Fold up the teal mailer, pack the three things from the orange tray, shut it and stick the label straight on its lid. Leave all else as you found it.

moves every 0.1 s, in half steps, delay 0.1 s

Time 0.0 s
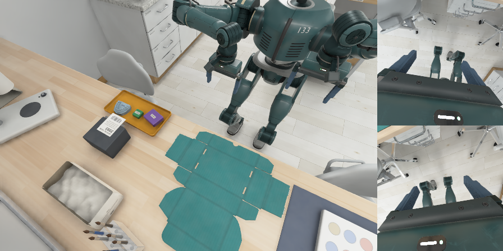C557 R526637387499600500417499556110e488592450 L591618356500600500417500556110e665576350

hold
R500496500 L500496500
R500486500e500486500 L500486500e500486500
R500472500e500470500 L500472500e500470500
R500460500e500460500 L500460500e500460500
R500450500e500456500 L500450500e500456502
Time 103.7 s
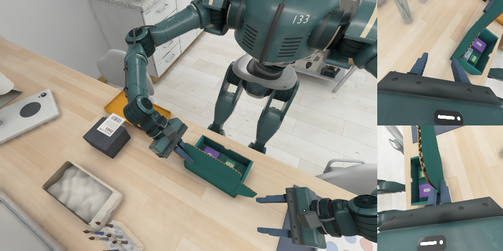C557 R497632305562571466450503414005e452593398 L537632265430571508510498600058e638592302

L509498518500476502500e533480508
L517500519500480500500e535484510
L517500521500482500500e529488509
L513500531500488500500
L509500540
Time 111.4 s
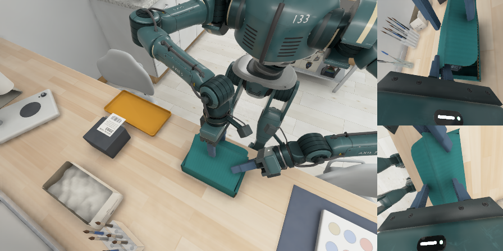C557 R515632315507599486448492415058e465571381 L526637297414550493536571560005e648598307

R505496507519500487500 L499500506502502502512
R504500503507500493500 L499500504
L500498502500500500500
hold
L507500493500500500506
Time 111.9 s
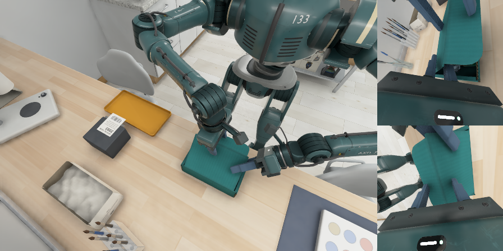C557 R517631317518598502448511415056e467573379 L526637298414550493536571560017e648599307

L523502482
L545500473500498500506
L566494473
L559492476502500500500
L531494473504498499500
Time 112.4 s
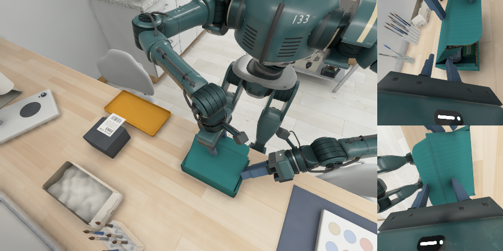C557 R517631317518598502448511415056e466573379 L533636294414550492536571561030e656595309

L509498469511492496500
L503498470519482493500
L501500470526476490500
L497502469528476489500e480486486
L489504472528476491500
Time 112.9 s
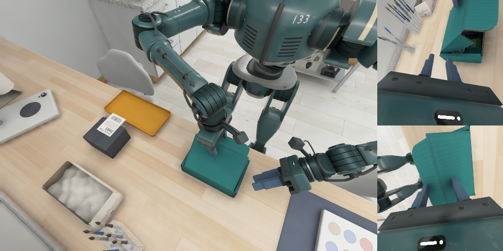C557 R517631317518598502448511415056e466573379 L540635285417555490531560574030e657592310

L484508477528474491500
L487508483522480492500
L493504491
L498502498502498498500
L500500500
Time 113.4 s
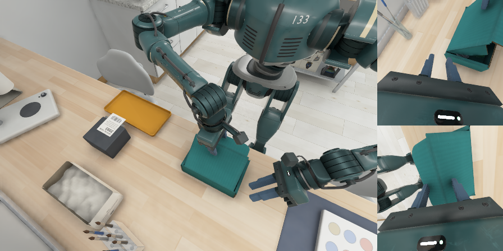C557 R517631317518598502448511415056e466573379 L537636280423563488520541589030e651591306

hold
L495502495506494499500
L484508489517484495500
L476512486524478490503
L476512488528476489500
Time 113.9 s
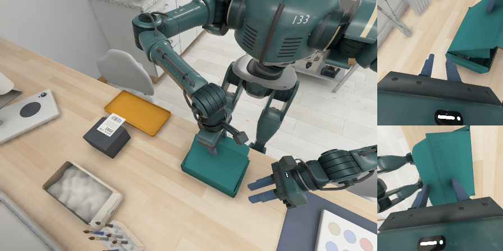C557 R517631317518598502448511415056e466573379 L535637279425565488515535592030e648591305

L476512488528476491500
L474512487528476491500
L473514489528476489500
L473514491528474489500
L474512496528474491500e451492489
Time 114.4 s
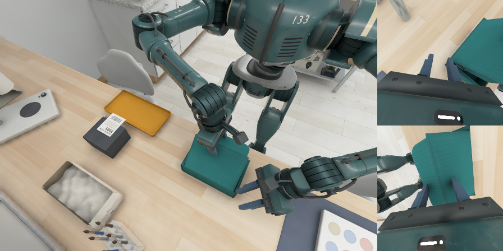C557 R517631317518598502448511415056e466573379 L529640276434574490498511599033e635591301

L474512498528476491500
L474514499526476490500
L473514501526476490500
L473514505528476491500
L474514508528476491500
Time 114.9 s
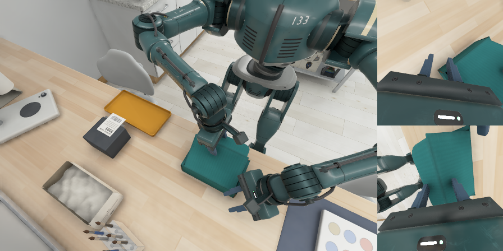C557 R517631317518598502448511415056e466573379 L521644275444583498472483595033e623590300

L476514512528476489500
L475512514528476489500
L477512514528476491500
L479514517528476491500
L478514519528476491503
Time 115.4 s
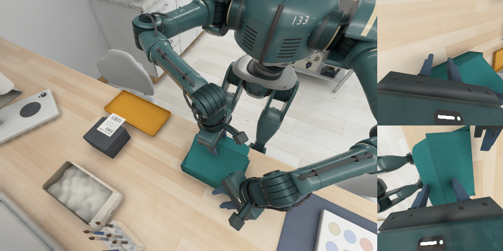C557 R517631317518598502448511415056e466573379 L514647279451587509449463578033e610592300

L477512516526476490500
L477512516526474490500e458500507
L477512516528476489500
L479512517524480492500
L479514517513488496500
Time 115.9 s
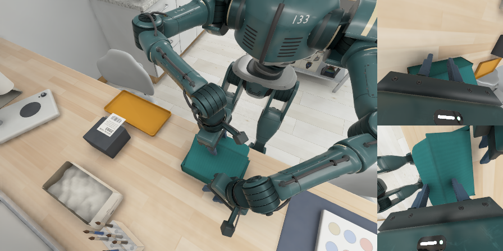C557 R517631317518598502448511415056e466573379 L508651283456587522429452552036e599593303

L484508520504494499500
L495504528
R500502500495500503497 L505500529500500500500
R500506500488500508500 L509500530
R498510500484500511497 L506500523
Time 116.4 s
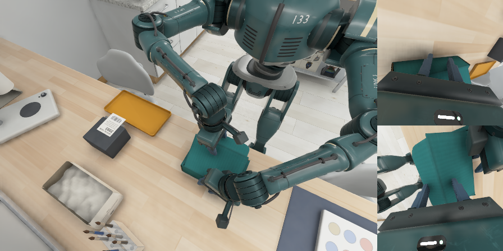C557 R517631317518598502448511415056e466573379 L505653289457587525425450544036e598595303

R498510498482500511500 L504500515
R496510497480500513496
R498510498478500512500 L501502504
R498512498478500512497
R498512498478500512500
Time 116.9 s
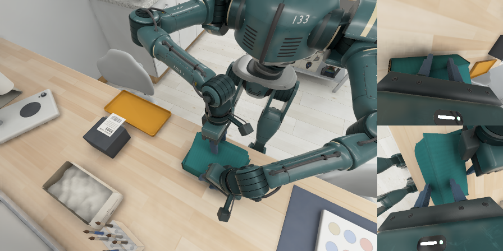C557 R517633317507598484448490415047e464571382 L506653293456587524425450544036e601594303

R496512497480500513497e499486504
R496510497480500513500
R498512498479502515497
R498512498480502513500
R498512498480500513497
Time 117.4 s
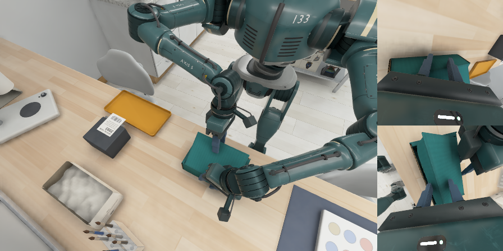C557 R517636317495594465450468419039e463568383 L506653293456587524425450544036e601594303

R496514497480500513500
R498512500482500511497
R496508497486500508500
R497506495493500505500
hold
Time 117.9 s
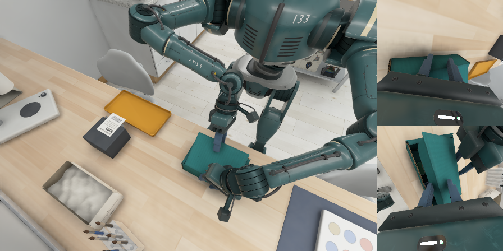C557 R517638318487587452454452425035e464569382 L506653293456587524425450544036e601594303

hold
hold
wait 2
R496514497486502508500
R498524500480502513506
R500522502493500505500
